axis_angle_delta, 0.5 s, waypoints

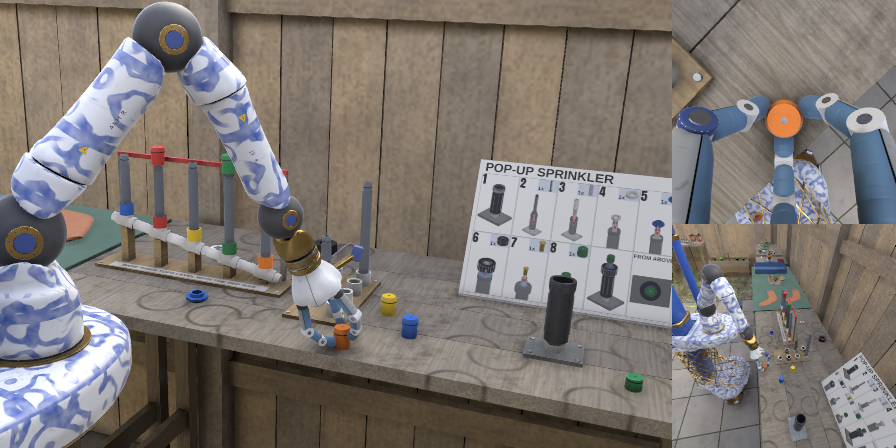R 452 -304 29, 37 -27 -89, -87 -44 -23, 27, tips 0 -22 147, 19 11 147, -19 11 146. Base. Camera -616 -843 581, 85 44 -28, 47 -88 3

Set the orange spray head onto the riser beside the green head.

position: 0.2 0.7 3.4; rotation: 0.16 0.35 0.92 1.6; gripper: 1.0; thumb: 0.0 2.2 -1.1; index: -2.8 -1.7 -1.8; middle: 2.7 -1.5 -1.7
base: 0.0 0.0 0.0
